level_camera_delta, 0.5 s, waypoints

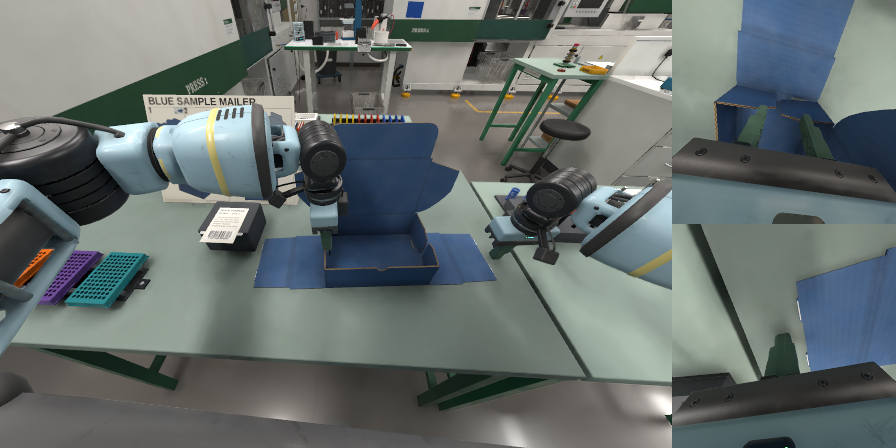R 396 448 332, 4 99 11, -100 4 -2, 0. L -20 377 330, 2 100 5, -4 -5 100, 46. Base. Head 5 46. Camera 461, 0 72 70, 100 0 0

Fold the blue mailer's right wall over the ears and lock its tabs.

R475503503500500500500 L499513499498500501502 B500500500
